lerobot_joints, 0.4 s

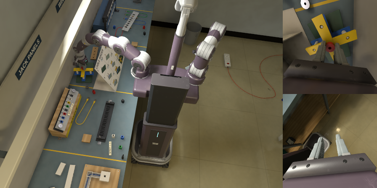R joints 26 0 63 119 108 30 -1, 305 -186 193, 34 37 -87, 73 -68 -1, 36. L joints 71 65 15 59 0 41 -95, 231 672 111, 0 0 -100, 40 92 0, 27. Torso joints 853. Base. Camera -970 136 1553, 57 2 -82, 11 -99 6
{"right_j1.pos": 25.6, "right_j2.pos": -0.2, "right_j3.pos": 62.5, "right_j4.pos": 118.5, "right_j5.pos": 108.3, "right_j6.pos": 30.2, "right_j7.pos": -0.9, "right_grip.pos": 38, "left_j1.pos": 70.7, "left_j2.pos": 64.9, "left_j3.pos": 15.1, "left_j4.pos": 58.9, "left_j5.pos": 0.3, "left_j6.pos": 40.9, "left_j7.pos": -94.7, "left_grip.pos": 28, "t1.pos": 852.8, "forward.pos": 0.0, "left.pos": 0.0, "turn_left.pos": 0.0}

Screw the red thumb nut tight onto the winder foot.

{"right_j1.pos": 25.6, "right_j2.pos": -0.2, "right_j3.pos": 62.5, "right_j4.pos": 118.6, "right_j5.pos": 108.3, "right_j6.pos": 30.2, "right_j7.pos": -0.9, "right_grip.pos": 38, "left_j1.pos": 70.6, "left_j2.pos": 64.5, "left_j3.pos": 15.5, "left_j4.pos": 59.3, "left_j5.pos": -0.1, "left_j6.pos": 40.1, "left_j7.pos": -111.9, "left_grip.pos": 44, "t1.pos": 852.7, "forward.pos": 0.0, "left.pos": 0.0, "turn_left.pos": 0.0}
